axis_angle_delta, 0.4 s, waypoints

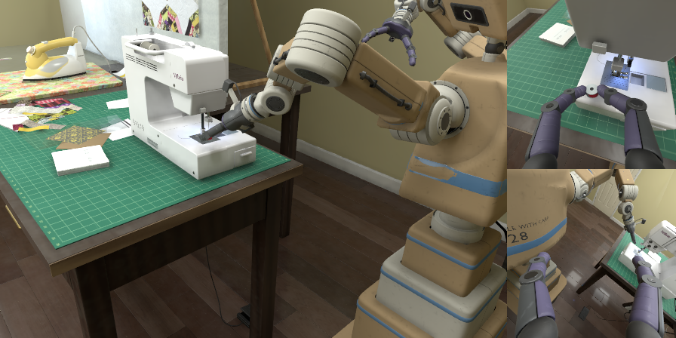R 324 -58 291, -34 84 -42, 80 49 35, 126, tips 0 -74 146, 0 74 147. L 462 473 118, 78 22 -59, 27 -96 0, 13, tips 0 16 146, 0 -14 146. Camera -311 1021 494, 66 -60 -44, -66 -75 3

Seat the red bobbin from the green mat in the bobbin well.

right position: 0.0 -0.1 0.0; rotation: 0.74 -0.57 -0.36 0.1
left position: 3.0 -8.0 -0.5; rotation: 0.38 -0.92 0.12 6.8; gripper: 0.0; thumb: 0.0 -0.8 -0.3; index: 0.0 1.2 -0.4
